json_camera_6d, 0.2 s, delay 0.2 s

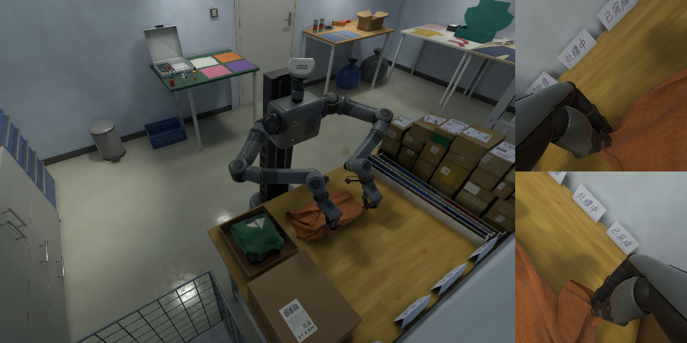R 322 227 1181, -1 73 68, 69 50 -53, 0, tips 16 40 124, 24 50 125, 6 51 126, -13 47 121. L 556 175 1332, 7 69 72, -56 -57 60, 0, tips 16 -37 124, 24 -51 125, 6 -50 124, -13 -48 121. Base. Camera 1103, 0 -73 -68
{"right": {"position": [0.322, 0.227, 1.181], "rotation": [0.724, -0.467, 0.507, 0.689, 0.496, -0.528], "gripper": 0.000, "thumb": [0.016, 0.040, 0.124], "index": [0.024, 0.050, 0.125], "middle": [0.006, 0.051, 0.126], "ring": [-0.013, 0.047, 0.121]}, "left": {"position": [0.556, 0.175, 1.332], "rotation": [-0.827, 0.448, -0.340, -0.557, -0.572, 0.602], "gripper": 0.000, "thumb": [0.016, -0.037, 0.124], "index": [0.024, -0.051, 0.125], "middle": [0.006, -0.050, 0.124], "ring": [-0.013, -0.048, 0.121]}, "base": [0.000, 0.000, 0.000]}

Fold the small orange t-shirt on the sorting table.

{"right": {"position": [0.298, 0.192, 1.213], "rotation": [0.779, -0.429, 0.458, 0.627, 0.519, -0.581], "gripper": 0.000, "thumb": [0.021, 0.071, 0.109], "index": [0.023, 0.033, 0.117], "middle": [0.006, 0.039, 0.120], "ring": [-0.012, 0.048, 0.120]}, "left": {"position": [0.548, 0.163, 1.342], "rotation": [-0.806, 0.477, -0.352, -0.585, -0.543, 0.603], "gripper": 0.000, "thumb": [0.020, -0.068, 0.110], "index": [0.023, -0.032, 0.117], "middle": [0.006, -0.042, 0.120], "ring": [-0.013, -0.048, 0.121]}, "base": [0.000, 0.000, 0.000]}
